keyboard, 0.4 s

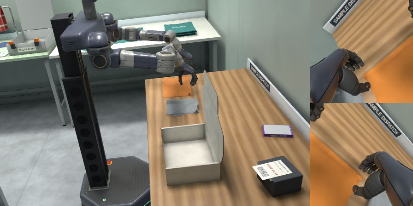R 107 788 1709, -12 99 -1, 98 12 16, 46, tips 15 16 124, 21 77 125, 4 77 125, -12 78 122, -28 79 109. L 118 789 1920, -12 99 1, -98 -12 13, 46, tips 15 -17 125, 21 -77 125, 4 -78 125, -12 -78 121, -27 -80 109. Base. Camera 860, -5 47 88, 99 10 0

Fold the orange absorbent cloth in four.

R> a26 f1 w21 i1 q17 l1 L> a1 f1 s21 k1 e16 l1
